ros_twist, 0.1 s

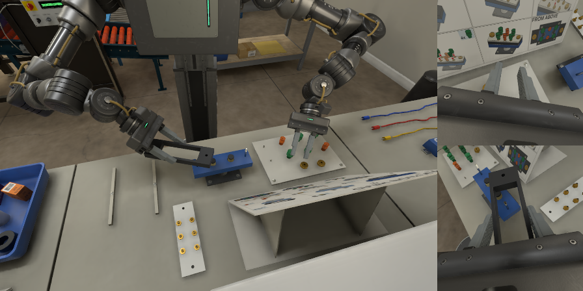R 489 -23 962, 17 74 -65, 97 -22 0, 59. L 473 355 916, 72 -26 -64, -34 -94 0, 28. Camera 867 91 1429, -64 2 -76, 2 100 0

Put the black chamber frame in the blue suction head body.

right_twist: {linear: {x: -0.125, y: 0.074, z: -0.001}, angular: {x: 0.02, y: 0.02, z: 0.67}}
right_gripper: {position: 0.049}
left_twist: {linear: {x: 0.000, y: 0.000, z: 0.000}, angular: {x: 0.00, y: 0.00, z: 0.00}}
left_gripper: {position: 0.028}
